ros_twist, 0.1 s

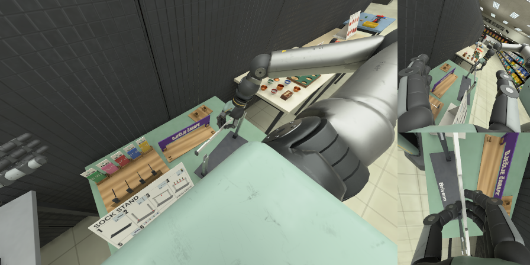R 353 -418 339, 13 22 -97, 98 11 15, 0, tips 0 -10 144, 23 7 146, 0 7 146, -23 7 147. L 455 157 597, 29 -95 -7, -88 -30 38, 126, tips 0 76 145, 23 -74 147, 0 -74 147, -23 -74 147. Base. Head -39 55. Camera 109 -47 871, 45 -37 -82, -63 -77 0

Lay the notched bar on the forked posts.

right_twist: {linear: {x: -0.029, y: -0.057, z: -0.074}, angular: {x: 0.01, y: 0.03, z: 0.10}}
right_gripper: {position: 0.000}
right_thumb: {thumb_x: 0.000, thumb_y: 0.000, thumb_z: 0.000}
right_index: {index_x: 0.000, index_y: 0.000, index_z: 0.000}
right_middle: {middle_x: 0.000, middle_y: 0.000, middle_z: 0.000}
right_ring: {ring_x: 0.000, ring_y: 0.000, ring_z: 0.000}
left_twist: {linear: {x: -0.003, y: 0.004, z: 0.001}, angular: {x: 0.00, y: 0.00, z: 0.00}}
left_gripper: {position: 0.126}
left_thumb: {thumb_x: 0.000, thumb_y: 0.000, thumb_z: 0.000}
left_index: {index_x: 0.000, index_y: 0.000, index_z: 0.000}
left_middle: {middle_x: 0.000, middle_y: 0.000, middle_z: 0.000}
left_ring: {ring_x: 0.000, ring_y: 0.000, ring_z: 0.000}
cmd_vel: {linear: {x: 0.000, y: 0.000}, angular: {z: 0.00}}
head: {pan: 0.00, tilt: 0.00}
